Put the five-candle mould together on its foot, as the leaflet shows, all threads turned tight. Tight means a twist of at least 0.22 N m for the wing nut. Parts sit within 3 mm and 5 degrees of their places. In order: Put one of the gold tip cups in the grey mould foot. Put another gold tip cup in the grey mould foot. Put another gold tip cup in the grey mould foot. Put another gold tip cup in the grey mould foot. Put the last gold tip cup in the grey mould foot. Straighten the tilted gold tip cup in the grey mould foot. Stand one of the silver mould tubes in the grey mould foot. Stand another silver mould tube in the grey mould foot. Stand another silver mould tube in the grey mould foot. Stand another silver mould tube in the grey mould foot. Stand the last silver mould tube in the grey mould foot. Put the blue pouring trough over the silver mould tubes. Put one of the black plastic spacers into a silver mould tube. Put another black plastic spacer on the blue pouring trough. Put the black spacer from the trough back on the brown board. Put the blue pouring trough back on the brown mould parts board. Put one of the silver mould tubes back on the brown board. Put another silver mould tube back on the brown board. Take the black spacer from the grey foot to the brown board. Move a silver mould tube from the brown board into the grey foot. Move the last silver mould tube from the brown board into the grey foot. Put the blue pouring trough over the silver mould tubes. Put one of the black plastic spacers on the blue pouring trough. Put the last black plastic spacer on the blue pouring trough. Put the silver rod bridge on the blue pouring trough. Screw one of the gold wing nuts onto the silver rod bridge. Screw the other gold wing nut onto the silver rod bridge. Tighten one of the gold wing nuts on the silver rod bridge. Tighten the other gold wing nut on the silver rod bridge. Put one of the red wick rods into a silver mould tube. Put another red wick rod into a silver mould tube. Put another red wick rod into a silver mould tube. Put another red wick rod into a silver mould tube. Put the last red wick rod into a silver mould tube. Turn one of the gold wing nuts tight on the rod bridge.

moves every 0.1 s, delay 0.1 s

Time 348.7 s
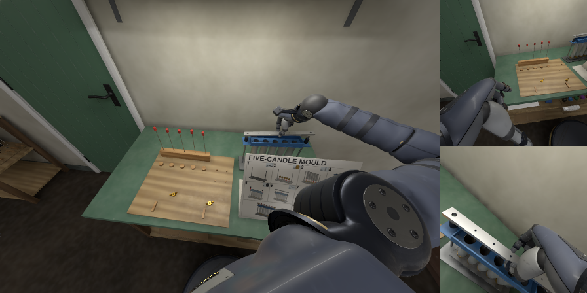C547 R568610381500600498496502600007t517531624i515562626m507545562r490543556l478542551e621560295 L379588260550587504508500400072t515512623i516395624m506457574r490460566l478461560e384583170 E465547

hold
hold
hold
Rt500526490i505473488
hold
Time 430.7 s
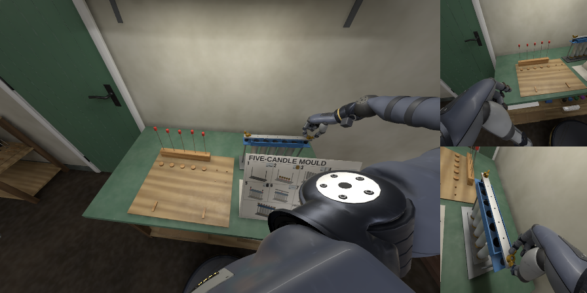C547 R603613379499600499431500572006t502530623i518559625m507544571r490540563l479539557e621533292 L380588260550587504508500400072t515512623i516395624m506457574r490460566l478461560e385583170 E465547

R503500504501465500500t509498501i498504501m499500503r500500502
R502499503501475500500t507498501i498504501
R501497502500480500500i498504501m500500501l500500501
R500493502500483500500t502499500i498504500
R499487502500490500500i498502500
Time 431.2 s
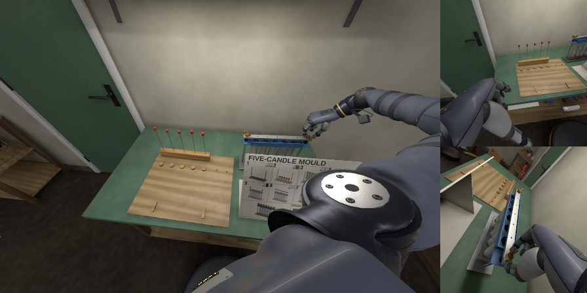C547 R604612379500600500403500525010t515529624i516565626m506544574r490540566l479539559e619542303 L379588260550587504508500400072t515512623i516395624m506457574r490460566l478461560e385583170 E465547

R496482501t499500500
R486480501500501500500i499500500
R473481503499503501500i500499500
R460484506496508503500i500498500
R452488508495513505500
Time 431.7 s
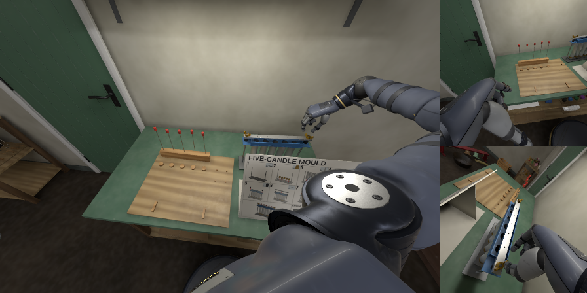C547 R598604380500600500402500519011t515529624i515566626m506544574r490540566l479539560e618542303 L379588260550587504508500400072t515512623i516395624m506457574r490460566l478461560e384583169 E465547

R448492508494515506500
R448494507494515507500
R447495506494515507500
R447497506495516506500
R447499505495516506500
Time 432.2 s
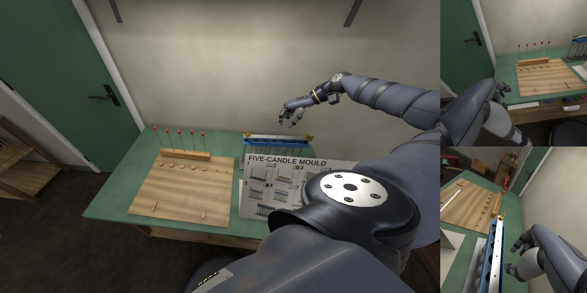C547 R570599384488599490410494543010t515529624i515565626m506544574r490540566l479539560e617542306 L379588260550587504508500400072t515512623i516395624m506457574r490460566l478461560e384583169 E465547

R447500505494515507500
R447501504494515507500
R447502504494516506500
R447502503495516506500
R447503503495515506500
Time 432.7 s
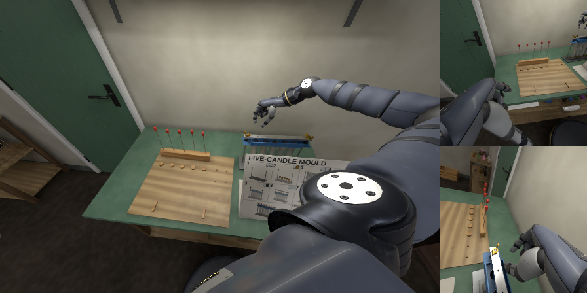C547 R542600386474595485427491568010t515529624i515565626m506544574r490540566l479539560e614544313 L379588260550587504508500400072t515512623i516395624m506457574r490460566l478461560e384583169 E465547

R447504502494515506500
R447505502494516507500
R448506501494516507500
R448506500494516506500
R448508500494516506500
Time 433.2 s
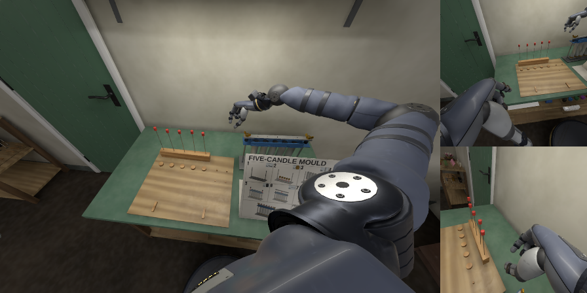C547 R513602388459590484450493586010t515529624i515565626m506544574r490540566l479539560e607553324 L379588260550587504508500400072t515512623i516395624m506457574r490460566l478461560e384583169 E465547

R448510501494515506500
R451513501495515506500e469524523
R457515501495514505500e470520520
R470516500496511504500e477518513
R482518500498508503500
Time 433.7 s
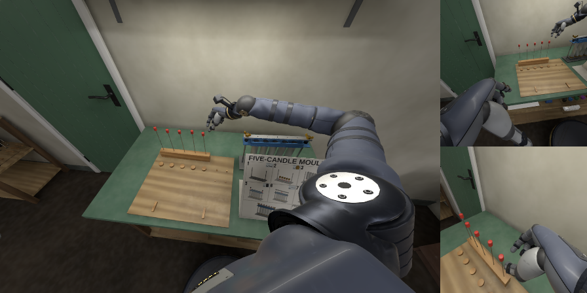C547 R486608388447584488475498597010t515529624i515565626m506544574r490540566l479539560e591566336 L379588260550587504508500400072t515512623i516395624m506457574r490460566l478461560e385583169 E465547

R493522500
R499521500
R501512500
R500504500
R500500500500500500500
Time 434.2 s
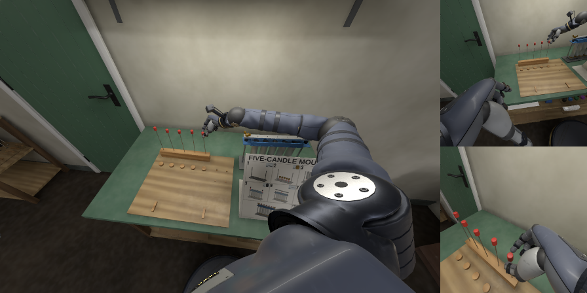C547 R481617389444582490482500598010t515529624i515565626m506544574r490540566l479539560e587572338 L379588260550587504508500400072t515512623i516395624m506457574r490460566l478461560e384583169 E465547

hold
Rt500505500i501494500
hold
Ri501494500
Rt500504500i500494500
Rt500501499i500497499
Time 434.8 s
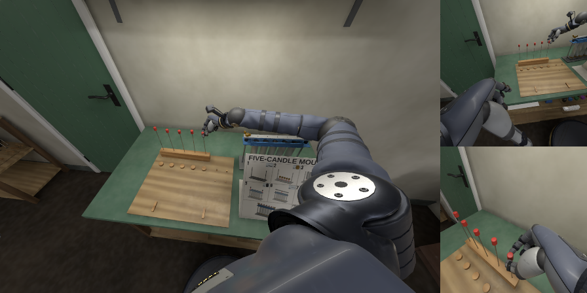C547 R481617389444582490482500598004t515533624i516560626m506544574r490540566l479539560e587572338 L379588260550587504508500400072t515512623i516395624m506457574r490460566l478461560e384583169 E465547

Rt501506498i501493497m500500499r500500499l500500499
Rt501510497i502490496m500500497r500500497l501500497
Rt502512497i502489496
R500495500m500500497r500500497
R500482500t501511497m500500497r500500497l501500498
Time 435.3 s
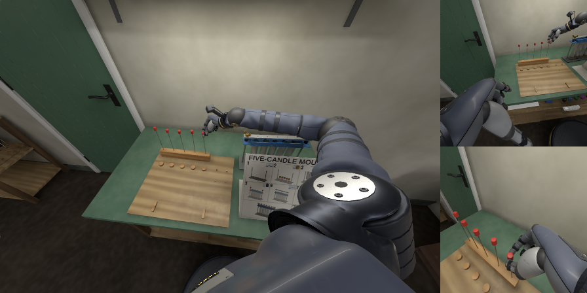C547 R481617389444582490482500598002t515534624i516558625m506544572r490540563l479539557e587572338 L379588260550587504508500400072t515512623i516395624m506457574r490460566l478461560e384583169 E465547

R500469500m500500497l500500498
R501460499m500500497r500500497l500500498
R505457498m500500497r500500497l500500498
R515458496
R526461492m500500497r500501497l500501498
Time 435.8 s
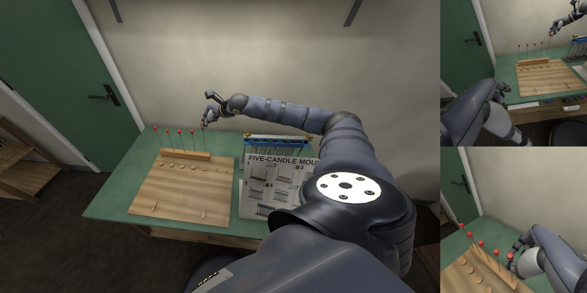C547 R482601388444582490482500598002t515534624i516558625m506544568r490540560l479539554e589567338 L379588260550587504508500400072t515512623i516395624m506457574r490460566l478461560e384583169 E465547

R535463489
R541465487499499500500m500500497l500501498
R545468486499498500500
R546470486m500501498r499501499l500501499
R547472486499498500500
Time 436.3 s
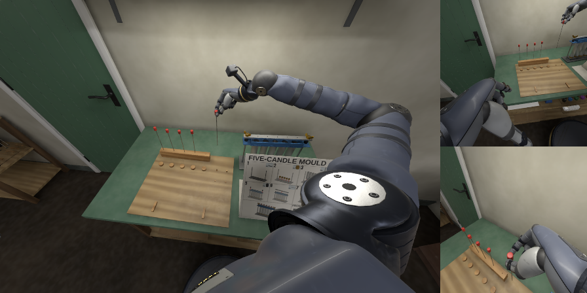C547 R500582383444582489481500598002t515534624i516558625m506544564r490541557l479541552e604554327 L379588260550587504508500400072t515512623i516395624m506457574r490460566l478461560e384583169 E465547

R548474487499498500500
R549476488500498501500e525478455
R551478489500498500500
R552480492499498500500
R553482495499498500500
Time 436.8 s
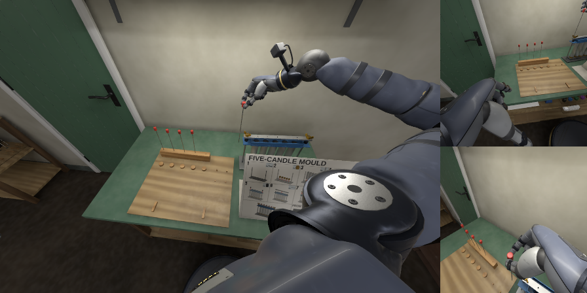C547 R526568375444582488478500598002t515534624i516558625m506545563r490542556l478541551e618541304 L379588260550587504508500400072t515512623i516395624m506457574r490460566l478461560e384583169 E465547

R553484498499498500500
R554486501499498500500
R555488504
R555489506500498500500
R555491508
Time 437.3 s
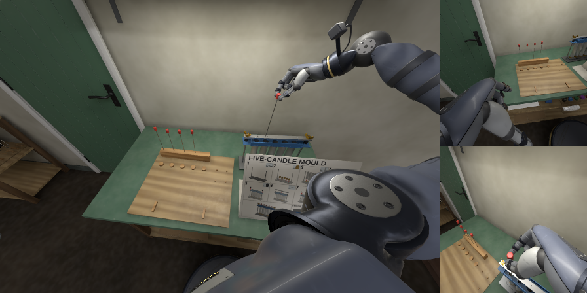C547 R555560374444581485476501597002t515534624i516558625m506545563r490542556l478541551e623540288 L379588260550587504508500400072t515512623i516395624m506457574r490460566l478461560e384583169 E465547

R554493510499498500500
R553496511
R548499510
R537503508500499499500
R524508505
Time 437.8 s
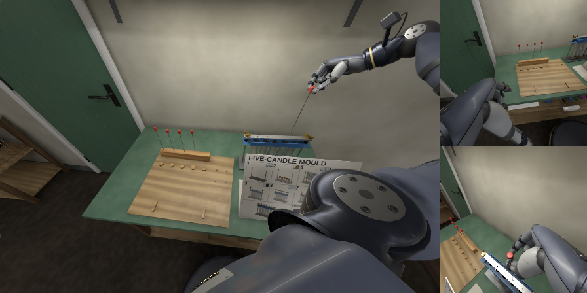C547 R583557379443581483473501596002t515534624i516558625m506545563r490542556l478541551e623542288 L379588260550587504508500400072t515512623i516395624m506457574r490460566l478461560e384583169 E465547

R512514503
R504515501
R501509500
hold
hold
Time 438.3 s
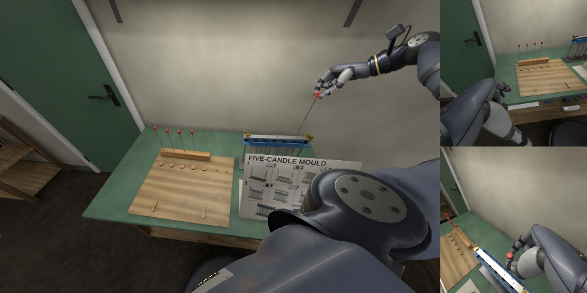C547 R590562380444581483472501596002t515534624i516558625m506545563r490542556l478541551e623543289 L379588260550587504508500400072t515512623i516395624m506457574r490460566l478461560e384583169 E465547

R499500498
R499500497
hold
hold
hold
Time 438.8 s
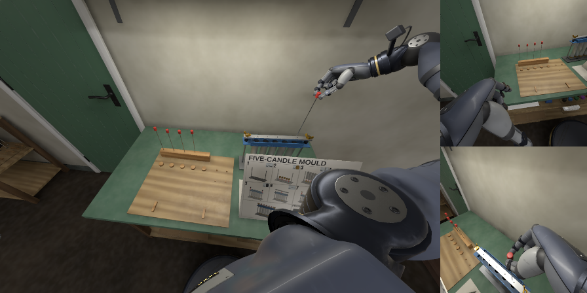C547 R590562379444581483472501596002t515534624i516558625m506545563r490542556l478541551e623543288 L379588260550587504508500400072t515512623i516395624m506457574r490460566l478461560e384583169 E465547

R502501500
R504502500
R505502499
R504502499
R502502500
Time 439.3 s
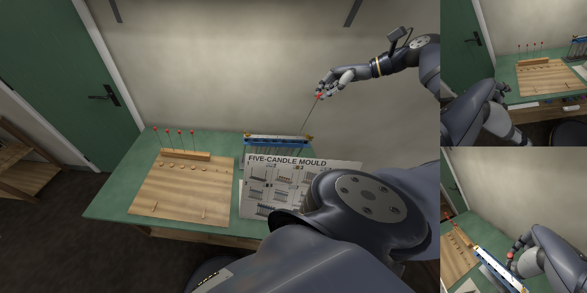C547 R591563379444581483472501596002t515534624i516558625m506545563r490542556l478541551e623543288 L379588260550587504508500400072t515512623i516395624m506457574r490460566l478461560e384583169 E465547

R501502500
R500503500
R500503500
R500504500
R500505500
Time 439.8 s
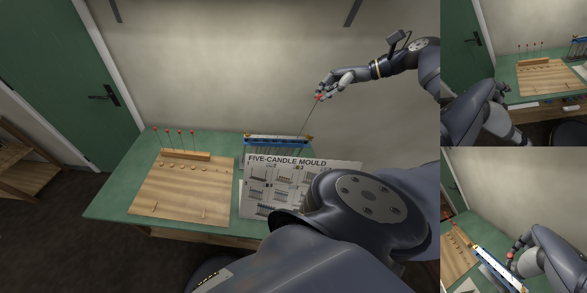C547 R592565379444581483472501596002t515534624i516558625m506545563r490542556l478541551e623544288 L379588260550587504508500400072t515512623i516395624m506457574r490460566l478461560e384583169 E465547

hold
hold
hold
R500509500
R500520500
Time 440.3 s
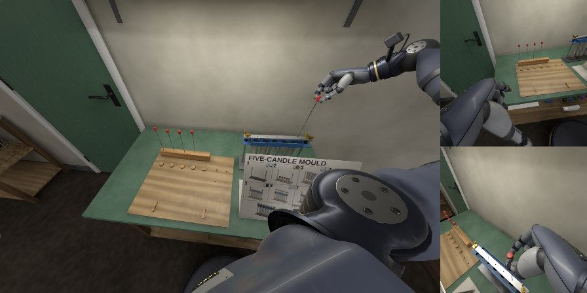C547 R592566379444581483472501596002t515534624i516558625m506545563r490542556l478541551e624544288 L379588260550587504508500400072t515512623i516395624m506457574r490460566l478461560e384583169 E465547

R500530500
R500538501
R501543501
R500544501
R500544500500500500500
